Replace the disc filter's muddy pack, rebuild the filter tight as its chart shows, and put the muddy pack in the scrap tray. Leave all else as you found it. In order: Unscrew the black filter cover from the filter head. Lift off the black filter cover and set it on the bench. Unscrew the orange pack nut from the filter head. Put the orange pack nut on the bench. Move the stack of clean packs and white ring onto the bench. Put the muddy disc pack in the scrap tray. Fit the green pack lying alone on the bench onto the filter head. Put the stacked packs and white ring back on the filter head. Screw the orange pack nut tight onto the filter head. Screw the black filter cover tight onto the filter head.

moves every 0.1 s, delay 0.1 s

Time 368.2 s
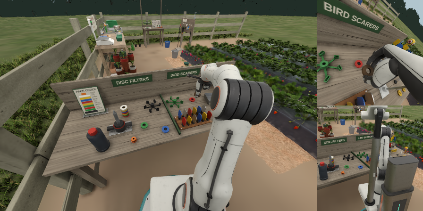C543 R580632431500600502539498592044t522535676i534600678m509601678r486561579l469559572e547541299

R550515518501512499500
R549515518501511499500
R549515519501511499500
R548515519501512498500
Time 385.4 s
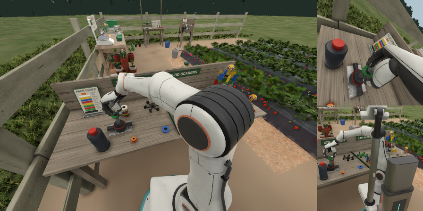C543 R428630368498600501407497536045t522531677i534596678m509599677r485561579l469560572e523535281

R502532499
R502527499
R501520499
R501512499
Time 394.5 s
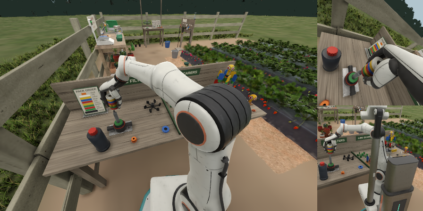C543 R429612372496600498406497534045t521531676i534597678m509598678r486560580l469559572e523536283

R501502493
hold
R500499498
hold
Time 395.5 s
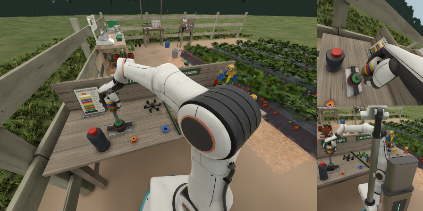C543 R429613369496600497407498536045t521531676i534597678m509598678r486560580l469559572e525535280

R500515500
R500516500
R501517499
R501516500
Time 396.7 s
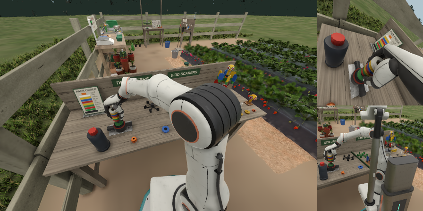C543 R428635369497600497407498536045t522531676i534597678m509598678r486560580l469559572e521537285

R502513500
R501509500
R501504500
hold
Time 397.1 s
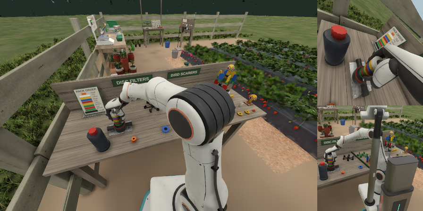C543 R428643369496600497407498536045t522531676i534597678m509598678r486560580l469559572e520538287

hold
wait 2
Rt501515497i498492498m500493498
R501498500t499500500i500499500m500499500
R501497500t500499500i500501500m500501500
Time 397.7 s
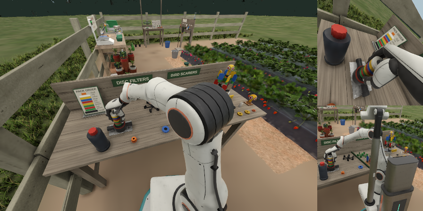C543 R428643369496600497407498536045t522531676i534597678m509598678r486560580l469559572e520538287

Rt500499500i500502500m500502500
R502497500t500499500i500502500m500502500
R501495500t500498500i500502500m500503500
R501490499500497500500t499496500i500507500m500506500r500500504l501498503
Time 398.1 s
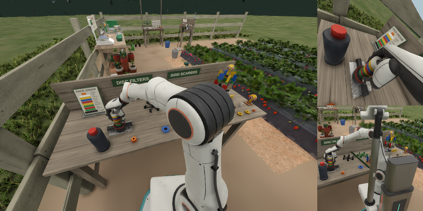C543 R429643369496600497407498536050t523528677i535600678m509600678r486560580l469559572e520538287

R501482499500493500500t499497500i499506500r500498505l501496505
R501469499501488500500t499500500i499504500r500496506l500499506
R501457499501483499500r500498507l500499504
R501449499500481499500
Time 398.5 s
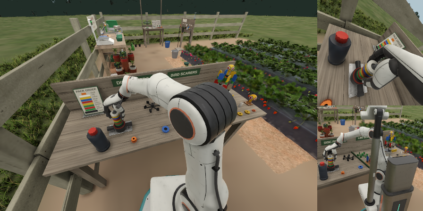C543 R428635369497600498403497526059t522525677i534606678m509606678r486558585l469556577e521537287

R501448499499482499500r500500506l501500502
R502449498499484499500r500500503l501500502
R504454497499487499500r500500503l501500502
R509465492499492500500r500500502l500500502
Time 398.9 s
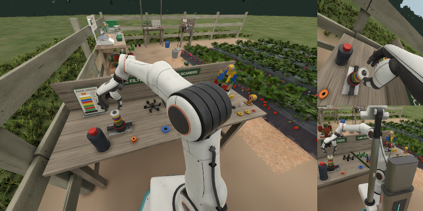C543 R428613369498600498400498499058t522527677i534606678m509606678r486557592l469556580e520538289

R515478487l500500503
R522496481500500499500
R527512476
R529526474l501499501
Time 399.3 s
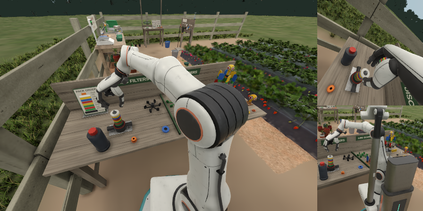C543 R436605363499600498400499492058t522527677i534606678m509606678r486557594l469556584e523536285

R529532475
R529537476
R527539477500499499500
R524542480
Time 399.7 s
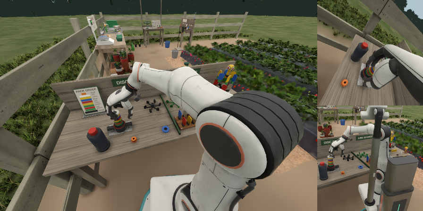C543 R448619352499600499400498492058t522527677i534606678m509606678r486557594l470555584e531533274

R521544483500500499500
R517546486
R513546489
R509545493
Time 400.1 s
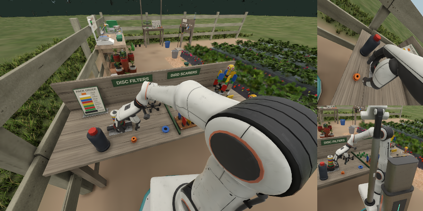C543 R456639345499600499400499492058t522527677i534606678m509606678r486557594l470555584e534532270

R505541496501500499500
R502527498
R501514499
R501505499
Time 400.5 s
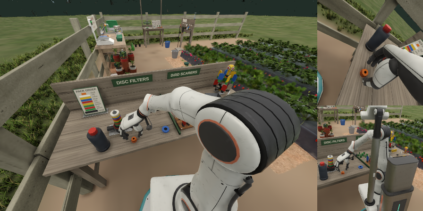C543 R458655344500600499400500492058t522527677i534606678m509606678r486557594l470555584e531533275

R501501500
hold
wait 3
R502504499t500503500i500496500m500497500
R503509499t500505500i500494500m500495500
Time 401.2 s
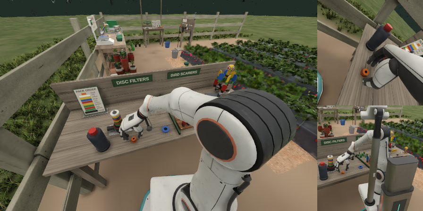C543 R458656344500600499400500492058t522527677i534606678m509606678r486557594l470555584e531533276

R502511499t500505500i500494500m500495500
R502511499t500505500i500494500m500495500
R502507499t500504500i500494500m500495500
Rt500504500i500494500m500495500
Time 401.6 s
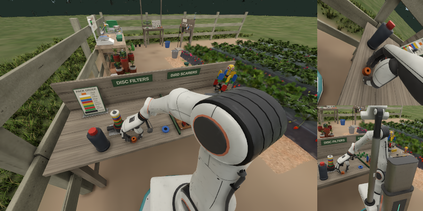C543 R459660343500600499400500492046t522532677i534599678m509600678r486557594l470555584e530534278

Rt500504500i500494500m500495500
Rt499504500i500494500m500495500
Rt499505500i500494500m500495500
Rt500505500i500494500m500495500
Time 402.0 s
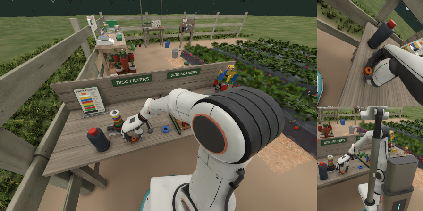C543 R459661343500600499400500492034t522537677i534591678m509594678r486557594l470555584e529534278

Rt500505500i500494500m500495500
Rt500505500i500494500m500494500
Rt500501500i500496500m500494500
Rt500502499m500499499
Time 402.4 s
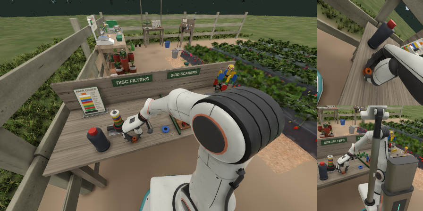C543 R459661343500600499400500492023t521541677i534585679m509588678r486557594l470555584e529534278

Rt501517495i498492497m500494497r500501498l500501498
Rt503532489i497486494m500488493r500500496l501500496
Rt505541485i496481492m499482492r500500496l501501496
Rt505539485r500500496l501501496
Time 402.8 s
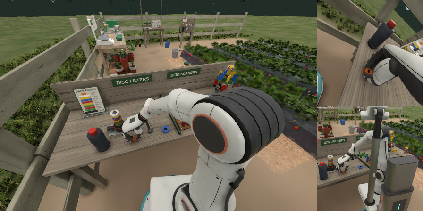C543 R459661343500600499400500492020t521543676i534583678m509586678r486557592l470556583e529534278

Ri497481492m499482492r500500496l501501496
Ri497480492r500500496
Rr500501496l500501497
R500500500r499501496l500501497
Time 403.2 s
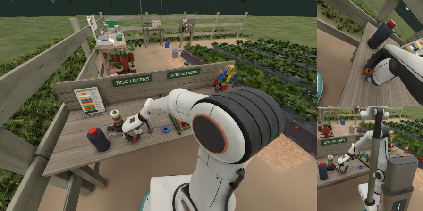C543 R459661343500600499400500492018t521545676i534583678m509586678r486557587l470557578e529534278

hold
Rr499501496l500501497
hold
hold
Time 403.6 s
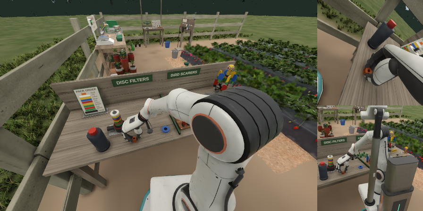C543 R459661343500600499400500492018t521545676i535583678m509586678r486558583l470558574e529534278

R501492500500501500500r500502498l500501499
R501483499500502500500
R501469499501504500500
R501459499500506500500r500502499
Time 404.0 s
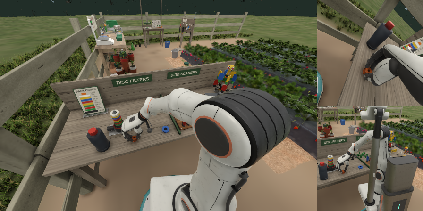C543 R459657343500600499400500494018t521545676i535583678m509586678r486560580l469560572e531533276

R501451499500507500500
R501450500500507500500
R498448502500507500500
R494450505499507500500
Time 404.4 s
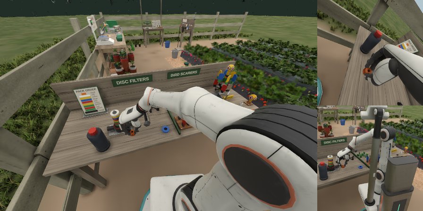C543 R459638344500600500400500504018t521545676i535583678m509586678r486561579l469560572e537532264

R487454511499507500500
R479459517500507500500
R472470523500507500500
R467478528500507500500
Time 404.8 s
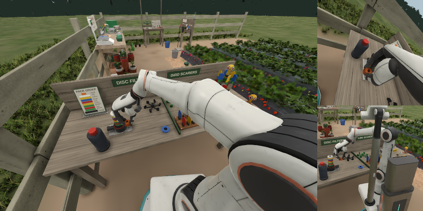C543 R453618348500600500401500515018t521545676i535583678m509586678r486561579l469560572e538532261

R464485530500507500500t506537486i495480492
R463489530501507501500
R468494527501507501500
R474498522501506501500
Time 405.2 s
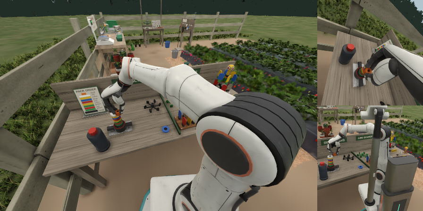C543 R437611361501600499403501525018t521545676i535583678m509586678r486561579l469560572e530533274

R482501515501506502500
R490504509501507502500
R497503503
R500501500
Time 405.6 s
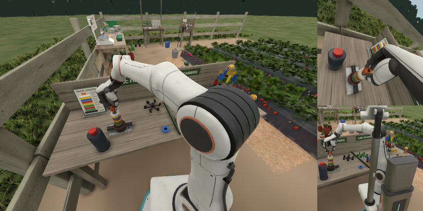C543 R428611368501600499406501535018t522545676i535583678m509586677r486561579l469560572e524535280

hold
hold
hold
hold
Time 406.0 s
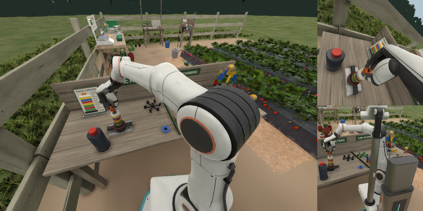C543 R428611368500600500407500535018t522545676i535583678m509586677r486561579l469560572e524535280

hold
R502500499
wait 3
R501502500
R501506500
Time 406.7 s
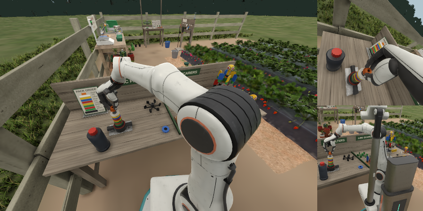C543 R428612368500600500407500535018t522545676i535583678m509586677r486561579l469560572e524535280

R501508499
R501508499
R501507499
R501506499
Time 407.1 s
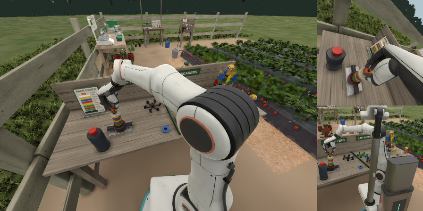C543 R428615368500600499407500535018t522545676i535583678m509586677r486561579l469560572e524535280

R502503499
hold
hold
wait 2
R501503499500510500500
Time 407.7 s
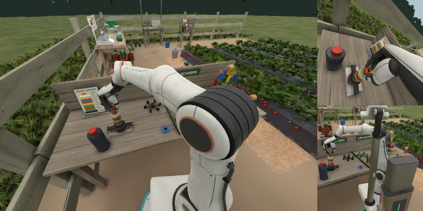C543 R428616368499600500407500535018t522545676i535583678m509586677r486561579l469560572e524535280

R501503499500520500500
R502503499500523500500
R502503499500523499500
R501503499500523499500
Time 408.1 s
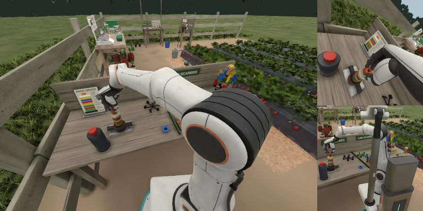C543 R428616368499600500417500556018t521545676i535583678m509586677r486561579l469560572e526534276

R502503499500523500500
R502503499500524500500t507537486i495479492
R501503499500522499500
R501503499500513499500
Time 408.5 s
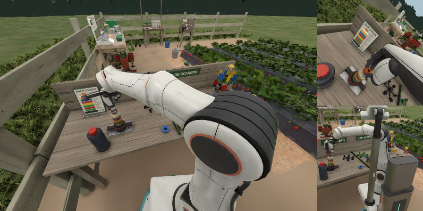C543 R428616368499600500445500583018t522545676i535583678m509586677r486561579l469560572e526534274

R501503499500505499500
hold
hold
hold
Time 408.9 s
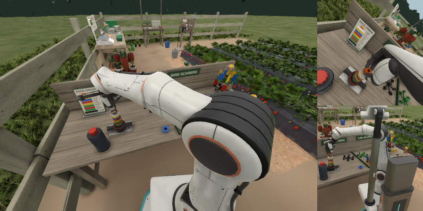C543 R428616368500600500451500587018t522545676i534583678m509586677r486561579l469560572e525534273

R502503500t503520494i497489496m500491496
R502503500500500500500t499500500i500499500m500499500
R501503501500499500500t500499500i500501500m500501500
R499503502500498500500t500499500i500502500m500502500
R489503505500497500500t500499500i500502500m500502500
R479501508500497500500t501499499i500503500m500503500
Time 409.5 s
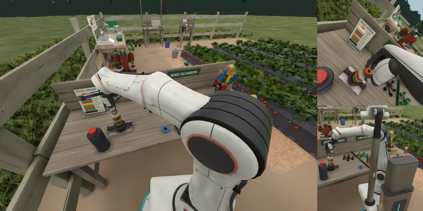C543 R427617369500600500449500586025t521540677i534584678m509588678r486561579l469560572e525534274

R477500514500497500500t502499499i500511500m500507500r500498505l501497503
R482500520500497500500l500498504
R495499524501497501500t499506498r500497510l501497508
R508498524501497501500t496507499i499502500r500499506l500500505
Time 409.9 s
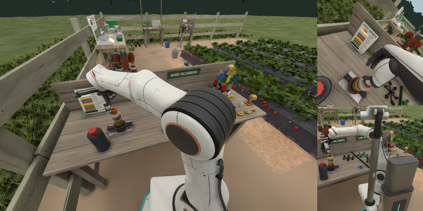C543 R419617375501600499446501584041t526532677i534595678m509594678r486559584l469557576e518536281

R520498516501496501500t493505499r500500505l501499503
R525500504501496501500t492500500r500500503l500500502
R522500490501497501500t494497501l500500502
R515501480500497500500t496494501r500500503l500500502
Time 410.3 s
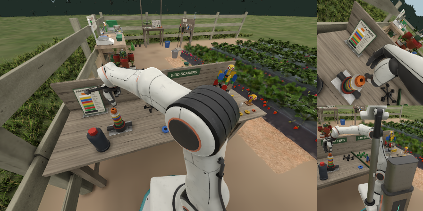C543 R425617380500600500442500581031t521543675i534596678m509595678r486558590l469556580e519536282

R504500476500497500500t499494501r500499502l501500502
R495500477500497500500t502493501r500499502l501500502
R485499483500497500500t507494502l501500502
R479499492500497500500t510498501l500499501
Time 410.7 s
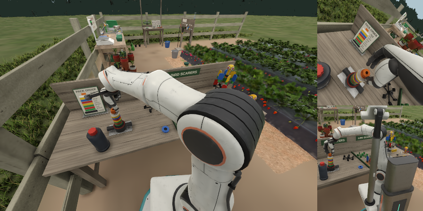C543 R426618371500600500438499578041t512533676i534596678m509595678r486557593l470556583e524534276

R478500503499497500500t511504501l500499501
R481499514500497500500t508510500
R491499522500497500500t504512499
R503499524500497501500t499512498
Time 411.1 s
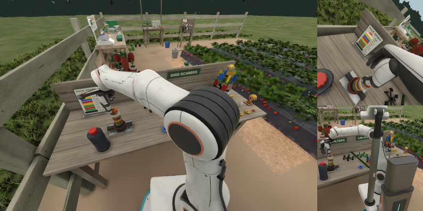C543 R418618374501600500434501575044t527530678i534596678m509595678r486557593l469555584e519536281

R517499518501497501500t494509498
R525499508501497501500t492504499
R524500494500497501500t493498500
R518501482500497500500t495493501
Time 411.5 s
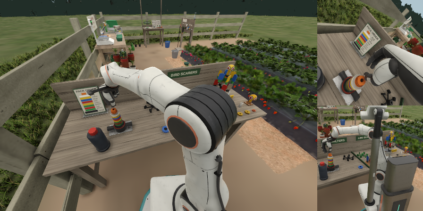C543 R424618379500600500431500572027t523546675i534596678m509595678r486557594l469555585e519537283

R508501476500497500500t497490502
R497501476500497500500t501487503
R487500480499497500500t507488503
R480500487499497500500t511495502
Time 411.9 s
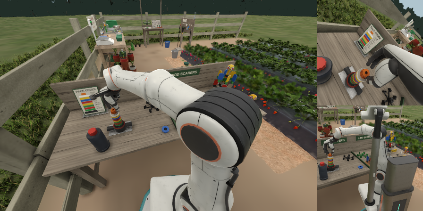C543 R426618371500600500428500569040t512534676i534596678m509595678r486557594l469555585e523535277

R477499499500497500500t512502501
R478499511500497500500t509508499
R488499520500497500500t505510499
R500499524500497501500t500511498
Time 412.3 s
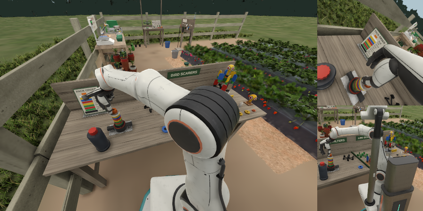C543 R417618372501600499424501565045t528529678i534596678m509595678r486557594l469555585e519536281

R514499520501497501500t494509499
R523500512501497501500t492504499
R525500497501496501500t491498500
R522501485500496500500t492493501
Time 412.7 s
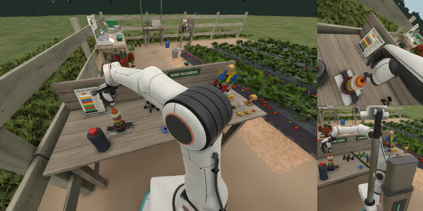C543 R422618379500600500422500562027t525546675i534596678m509595678r486557594l469555585e518537285

R512501477500497500500t496489502
R501501475500497500500t500487503
R491500478499497500500t506488503
R483500484499497500500t510495502
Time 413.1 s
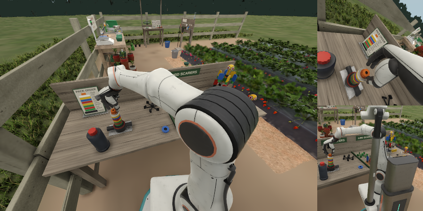C543 R426619371500600501418499558040t512533676i534596678m509595678r486557594l469555585e523535279

R477499492500497500500t510501500
R475499502500497500500t508506499
R482499518500497500500t504508499
R495500530499497500500t500506499
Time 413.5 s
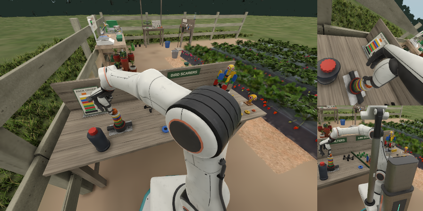C543 R416619369501600500416500554042t524532677i534596678m509595678r486557594l469555585e519536281

R515498531500497501500t496506499
R530499521501497501500t494503500
R533499500501497501500t495499501
R524499482500497501500t498499500
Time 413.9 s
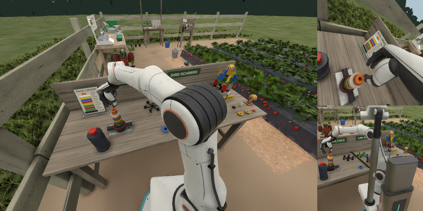C543 R423619379500600500413500550035t522539676i534596678m509595678r486557594l469555585e517538287

R510498474500497500500t500499500
R498499475500497499500
R488499479500497499500
R483500483499497500500t505503500
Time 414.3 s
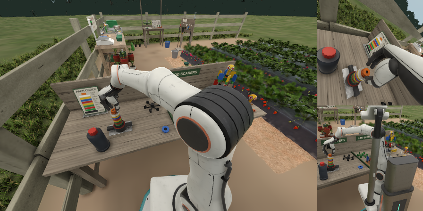C543 R426619371500600501411500547039t517535677i534596678m509595678r486557594l469555585e523535281

R477499490499497500500t507507499
R474499499500497500500t505510499
R479499515500497501500t502511498
R490499530500497501500t500508499
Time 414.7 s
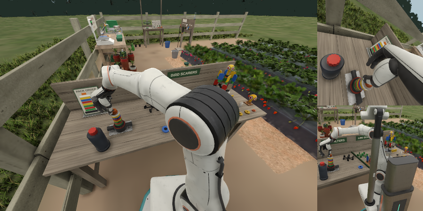C543 R416619367501600500409501542037t524537677i534596678m509595678r486557594l469555585e519536282

R510499532500497501500t498500500
R526499523500497501500t498497501
R531498504500498501500t498496501
R526499485500498500500
